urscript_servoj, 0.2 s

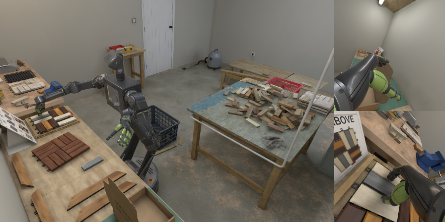R joints 57 55 -58 52 36 -79 90, 512 -628 59, 1 0 -100, 0 -100 0, 56, tips 15 11 125, 24 82 125, 7 82 125, -10 41 62, -22 40 56. L joints 8 42 33 144 0 -91 89, 391 500 414, 92 20 -34, 8 -94 -34, 96, tips 15 12 123, 21 -106 124, 4 -106 125, -13 -107 122, -28 -104 102. Torso joints 463. Base. Camera 770 1291 1126, -58 -61 -54, -73 68 1
servoj([0.9900, 0.9621, -1.0150, 0.9146, 0.6232, -1.3764, 1.5781]) # right
rq_move(107) # right
set_thumb([0.015, 0.011, 0.125]) # right
set_index([0.024, 0.082, 0.125]) # right
set_middle([0.007, 0.082, 0.125]) # right
set_ring([-0.010, 0.041, 0.062]) # right
set_little([-0.022, 0.040, 0.056]) # right
servoj([0.1427, 0.7260, 0.5782, 2.5049, 0.0019, -1.5831, 1.5605]) # left
rq_move(0) # left
set_thumb([0.015, 0.012, 0.123]) # left
set_index([0.021, -0.106, 0.124]) # left
set_middle([0.004, -0.106, 0.125]) # left
set_ring([-0.013, -0.107, 0.122]) # left
set_little([-0.028, -0.104, 0.102]) # left
set_torso([0.463])
set_base([0.000, 0.000, 0.0000])

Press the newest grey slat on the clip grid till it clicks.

servoj([0.9987, 0.9692, -1.0145, 0.9297, 0.6173, -1.3950, 1.5749]) # right
rq_move(106) # right
set_thumb([0.015, 0.012, 0.124]) # right
set_middle([0.006, 0.082, 0.125]) # right
set_ring([-0.010, 0.041, 0.064]) # right
set_little([-0.021, 0.040, 0.057]) # right
set_base([0.000, 0.000, 0.0001])
